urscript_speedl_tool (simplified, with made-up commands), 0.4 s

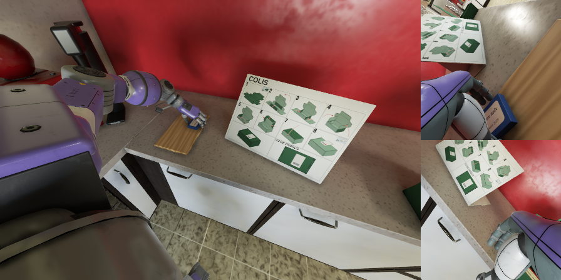R 468 344 -32, 18 98 7, 10 -9 99, 50, tips 15 14 125, 21 79 126, 4 79 125, -13 80 121. L -81 470 575, 13 94 32, -93 0 37, 75, tips 15 -2 125, 21 -92 126, 4 -92 125, -12 -92 122. Base. Head 42 46. Camera 1386, 0 72 69, 100 0 0

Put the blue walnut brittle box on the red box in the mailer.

right: speedl(in_tool([0.000, 0.000, 0.000, 0.00, 0.00, 0.00]), a=5)
right: rq_move(122)
right: set_thumb([0.000, 0.000, 0.000])
right: set_index([0.000, 0.000, 0.000])
right: set_middle([0.000, 0.000, 0.000])
right: set_ring([0.000, 0.000, 0.000])
left: speedl(in_tool([0.000, 0.000, 0.000, 0.00, 0.00, 0.00]), a=5)
left: rq_move(123)
left: set_thumb([0.000, -0.033, 0.000])
left: set_index([0.000, 0.018, 0.000])
left: set_middle([0.000, 0.032, 0.000])
left: set_ring([0.000, 0.032, 0.000])
set_base([0.000, 0.000, 0.000])
set_head([0.00, 0.00])
